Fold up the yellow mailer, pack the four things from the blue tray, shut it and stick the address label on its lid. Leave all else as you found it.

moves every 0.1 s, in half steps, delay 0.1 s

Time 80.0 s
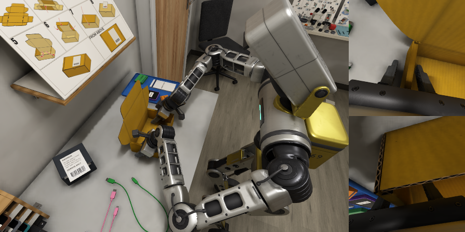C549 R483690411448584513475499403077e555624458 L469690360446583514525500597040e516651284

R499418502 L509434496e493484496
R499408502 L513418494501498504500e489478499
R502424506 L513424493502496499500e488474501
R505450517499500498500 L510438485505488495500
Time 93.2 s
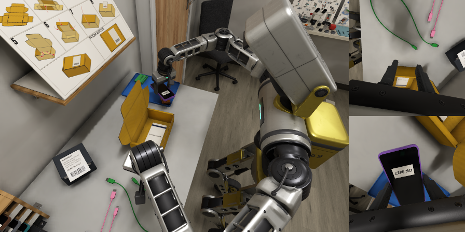C549 R493668438492599512416500445070e561607465 L483651317489596524405483524040e525629249

R493496386498550501500
R482498377500550500500
R479498373500552500500
R479498373498552501500e440494404
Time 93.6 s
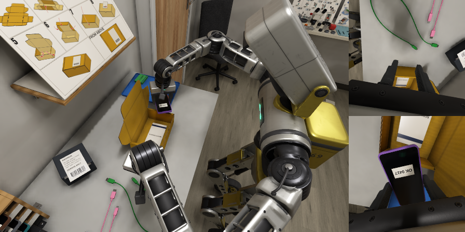C549 R492667414498599514402500481070e549606452 L483651317489596524405483524040e525629249

R478498378499550502500e449496402
R482504401501540502500 L500500500
R488512433500526500500
R493528465498516501500
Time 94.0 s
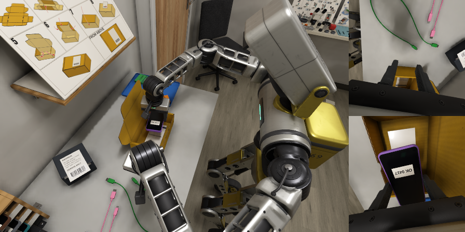C549 R488667388503599514401500517070e538606431 L483651317489596524405483524040e525629250

R495544483
R497566495500502500500
R496580499
R498574501
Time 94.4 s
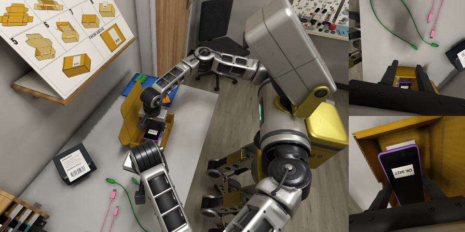C549 R486677383504599513403500524070e535612426 L483651317489596524405483524040e525629250

R500552500
R500526500501500502500
R500508500
hold
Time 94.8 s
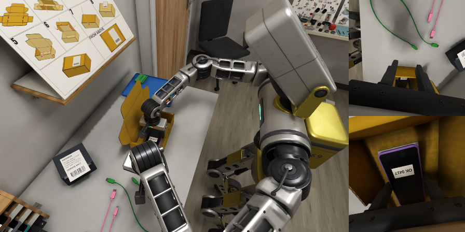C549 R486689383504599513403500524070e535618424 L483651317489596524405483524040e525629249

hold
R500500500500500500510
R500500500500500500509
hold
hold
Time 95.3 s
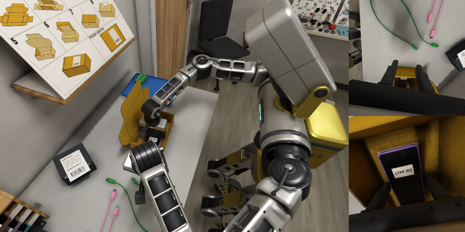C549 R486690383503599514403500524079e535618424 L483651317489596524405483524040e525629249

R500484500
R500442500
R501412502
R501414504
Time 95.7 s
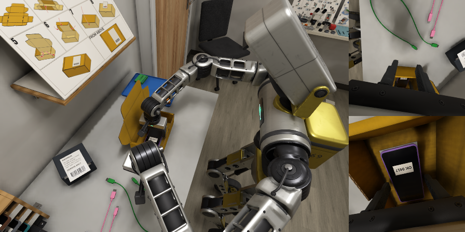C549 R486684383503599513403500524079e535615425 L483651317489596524405483524040e525629249

R503432510
R504456522499498498500
R511476549498494499500
R522492591496488501500
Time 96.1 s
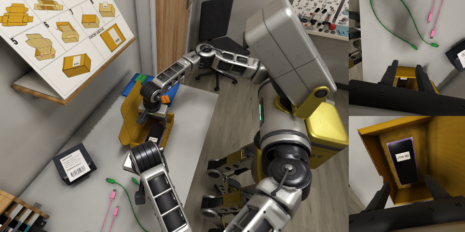C549 R487669386503599513403500524079e536607428 L483651317489596524405483524040e525629249

R531498624496484501500
R534498636496484501500
R534500636496482499500
R531506633496480499500
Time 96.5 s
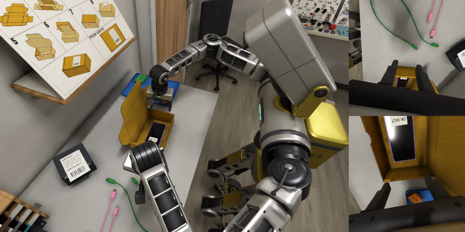C549 R493667410501599511401500513079e548606450 L483651317489596524405483524040e525629249

R523514620496478499500
R514522593494476500500e549506543
R502536570491470498500e529516525
R490558556491460498500e511532511
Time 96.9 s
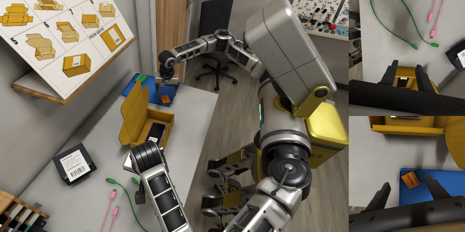C549 R498670436500600506400500496079e562608465 L483651317489596524405483524040e525629249

R486564543491460498500e503532503
R491536521496478499500
hold
hold
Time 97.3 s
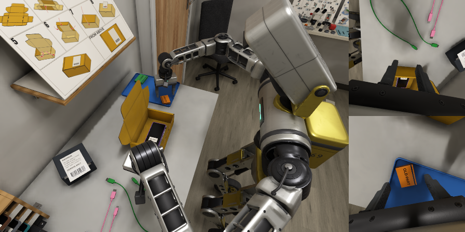C549 R496681445500600500404500472079e564614467 L483651317489596524405483525040e525629249

hold
hold
R501518502498500501478
R501534504498498501500
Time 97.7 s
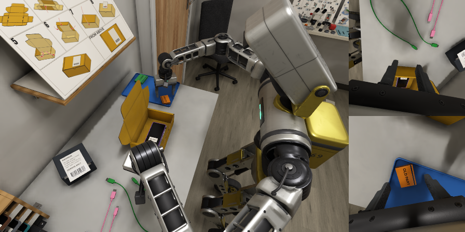C549 R496681445500600500404500472073e563614467 L483651317489596524405483524040e525628249

R501536504
R500530500
R500528500
R501526502
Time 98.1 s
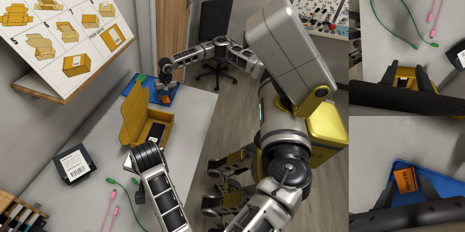C549 R496688445500600499404500471057e563617466 L483651317489596524405483524040e525628249

hold
R500504500
hold
hold
R500500500500500500460
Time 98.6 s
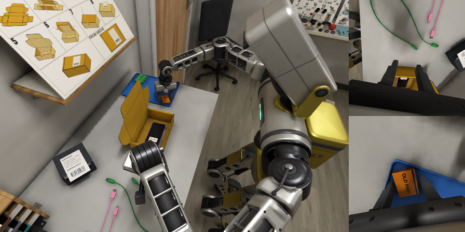C549 R496691446500600499404500471057e563619466 L483651317489596524405483524040e525628249

R500500500500500500460
R500500500500500500460
R500500500500500500490
R500482500500500500490
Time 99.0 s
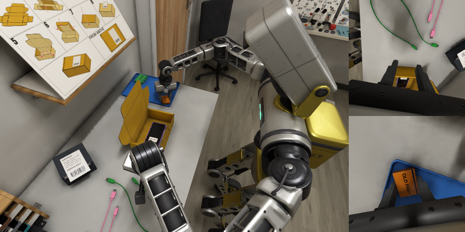C549 R496692446500600499404500471043e563619466 L483651317489596524405483524040e525628249

R500452500500500500490
R501428498500504500500
R504422493500508500500
R508432481500516500500
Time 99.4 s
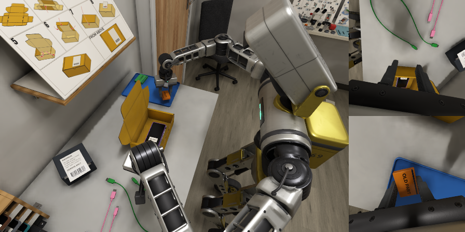C549 R496680445500600499404499473042e564615467 L483651317489596524405483524040e525628249

R513448470499526498500
R510462452499530498500
R500472430500530500500
R488482406500528500500e458482466
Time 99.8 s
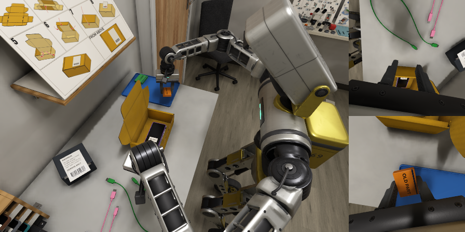C549 R498670439500600499401500489042e564610467 L483651317489596524405483524040e525628249

R478490386500528500500
R474496377500526500500
R471498375500524500500
R475500389500522500500
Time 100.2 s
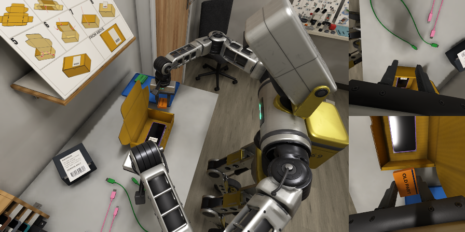C549 R493667411500600500401500513042e553607457 L483651317489596524405483524040e525629249

R479504411498518501500
R484516438498512501500
R491530465
R494550485500502500500
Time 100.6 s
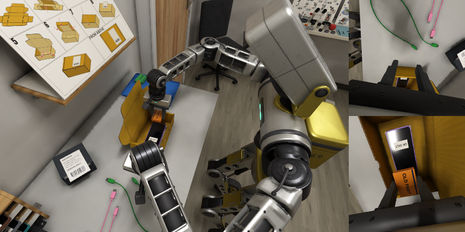C549 R489670394500600500403500524042e543608443 L483651317489596524405483524040e525629249

R495574497
R496578501
R500560500
R500536500
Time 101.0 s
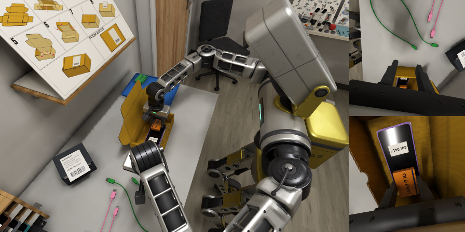C549 R488684393501600500403501525042e541615440 L483651317489596524405483524040e525629249

hold
hold
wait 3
R500500500501500502511
hold
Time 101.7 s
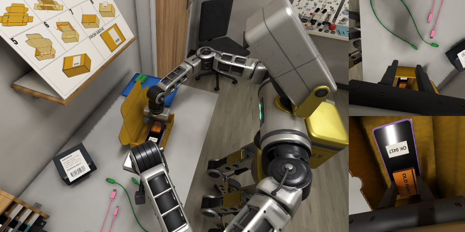C549 R488687393500600500403500525042e541618440 L483651317489596524405483524040e525629249

hold
hold
R500476500
R500436500
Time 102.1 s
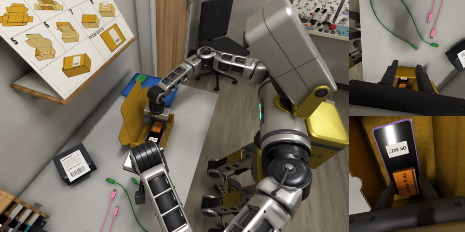C549 R488687393500600500403500525053e541618440 L483651317489596524405483524040e525629249

R501416502
R502424506499502498500
R503446518498506501500e513468519
R505468536497510503500e521480534
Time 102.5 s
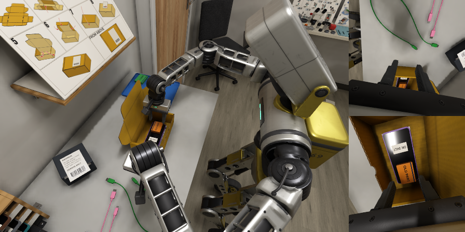C549 R488672393500600500403500525053e542610442 L483651317489596524405483524040e525629249

R514486569493518504500e541492562
R518496609489530507500
R523500633487536507500
R526502638487538507500
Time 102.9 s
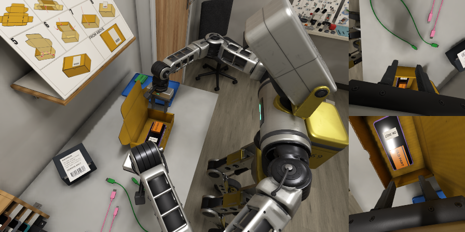C549 R491668409495600495408498539053e551608455 L483651317489596524405483524040e525629249

R526502638488538509500
R524500637488538509500
R523498635488536509500
R521500633488536509500
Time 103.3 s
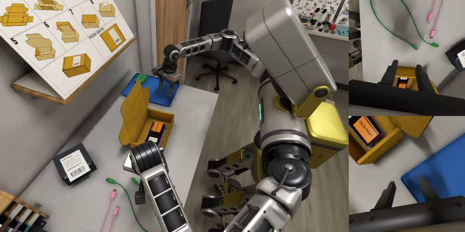C549 R496668439486598488424497565053e572611472 L483651317489596524405483524040e525629249

R511502621488536509500e560506523
R495504600490536511500e538502513
R476510581493538512500
R458514567496542516500
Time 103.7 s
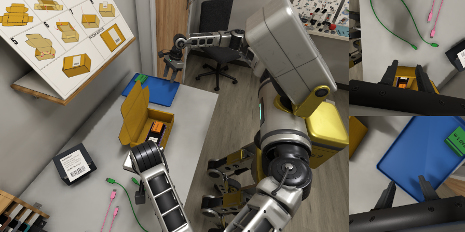C549 R499668466474595485445498583053e585612478 L483651317489596524405483524040e525629249

R435518559497550519500
R412522552498556523500
R397526548498560525500
R389528544499564527500
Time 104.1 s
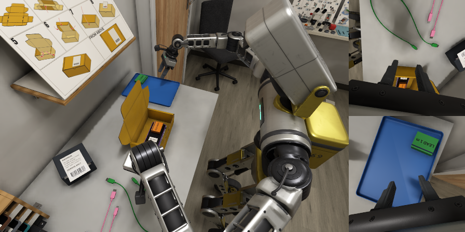C549 R485672480457590494479496598053e580615476 L483651317489596524405483524040e525629249

R393526541499562527500
R400524537500556525500
R414520533500550523500
R447512518500532515500
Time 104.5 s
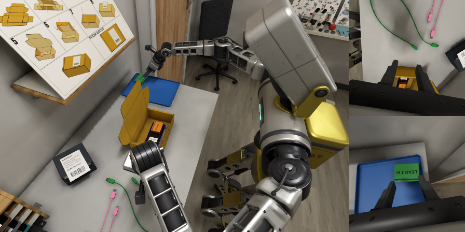C549 R462678489443581516525498597053e563621466 L483651317489596524405483524040e525629249

hold
hold
R498500499502500501500
hold
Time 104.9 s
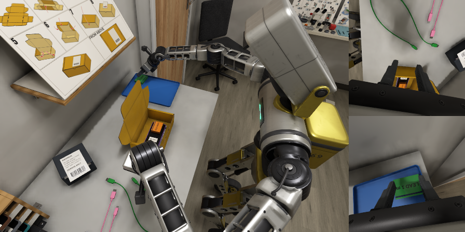C549 R456679492441577524539501592053e557623460 L483651317489596524405483524040e525629249

hold
hold
hold
R502520493500498500494
R505536488500496500500
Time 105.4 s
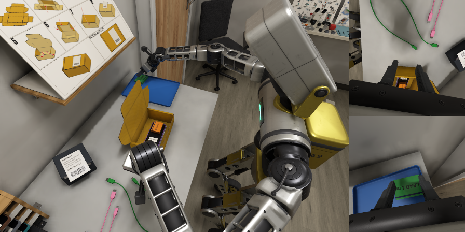C549 R456680492441577525539500592053e557623460 L483651317489596524405483524040e525629249

R504536493
R503524495
R502512493
R507504488
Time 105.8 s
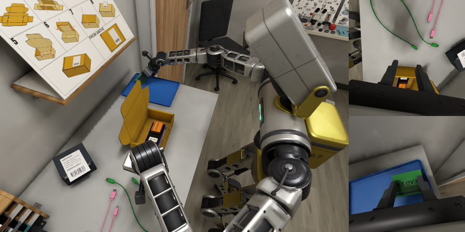C549 R456686490440577524537500593047e557626460 L483651317489596524405483524040e525629249

R510504485
R510504485
R509502487e506488509
R505496488
